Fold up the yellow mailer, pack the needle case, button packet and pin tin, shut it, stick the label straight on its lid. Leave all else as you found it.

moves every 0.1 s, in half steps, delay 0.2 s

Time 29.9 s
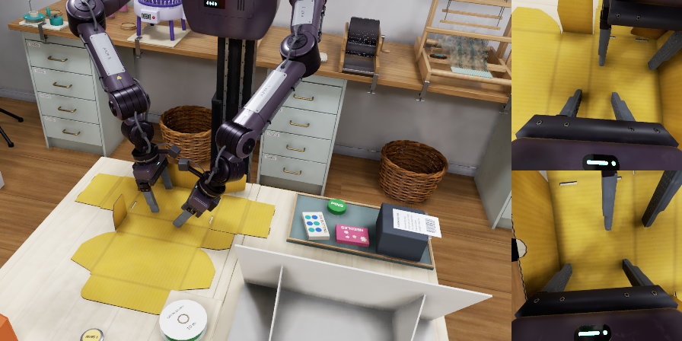C535 R451699491526597495482500402095e397593547 L465698474445583510519500598055e537599523

R501530506 L519452525494500475500
L538434542492500455500
L550430559490500444500
L555430566489502439500
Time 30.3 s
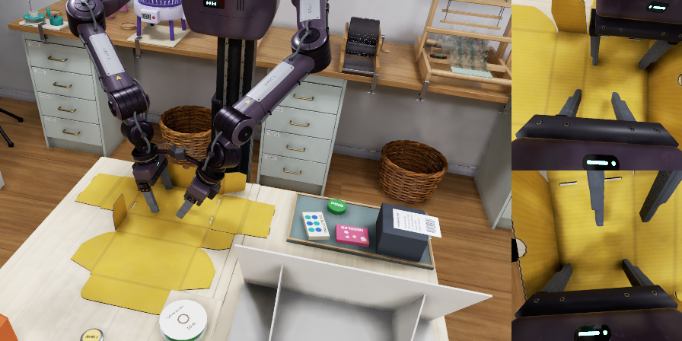C535 R451699491526597495482500402095e397593547 L471687482467594506519500598056e546591519

L560444579489502449500
L565460596494500465500e526466495
L572480606498500480500e550478501
L572494609
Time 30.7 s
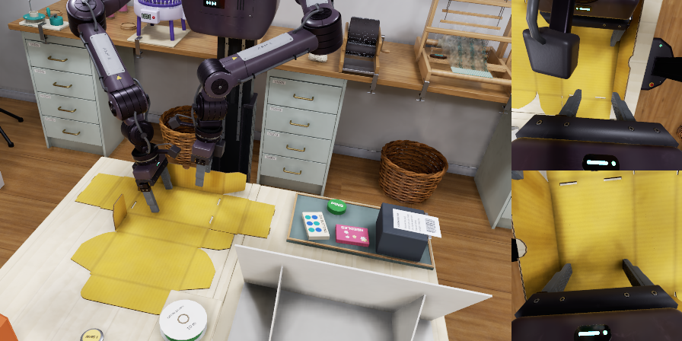C535 R451699491526596495482500402095e397593547 L484676501498600499519501598056e550580517

R501530506 L570504612
L566514607
L552554570
L536594525
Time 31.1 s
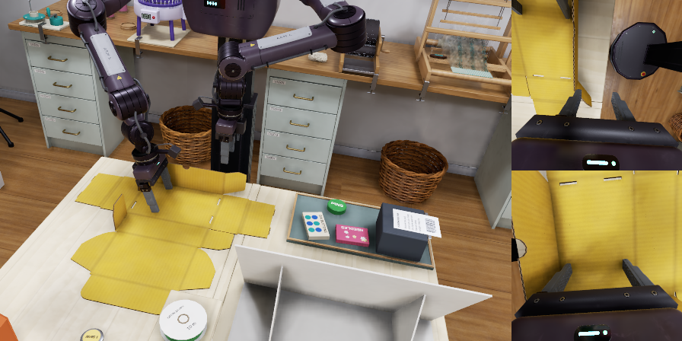C535 R451699491526597495482500402095e397593547 L497677522500600499519501598056e565581520

L532586485
L531552453
L523524437497500500500
L511508433493500502500
